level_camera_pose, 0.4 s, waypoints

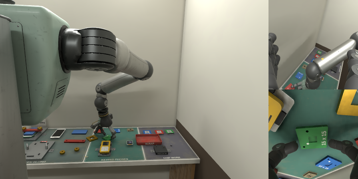R -151 486 929, 14 98 16, -76 0 64, 52, tips 0 -36 132, 23 99 132, 0 34 134, -23 102 129. L -268 -16 897, 84 21 49, 52 -11 -85, 126, tips 0 76 145, 23 -74 147, 0 -74 147, -23 -74 147. Base. Camera 500, 0 20 98, 100 -2 0
R462622482514598516424500564052t500500500i500500500m500500500r500500500 L433496474584521549552489415126t500500500i500500500m500500500r500500500 B500500500

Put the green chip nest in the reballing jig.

R462624482514598516424500565053t500499500i500503497m500501500
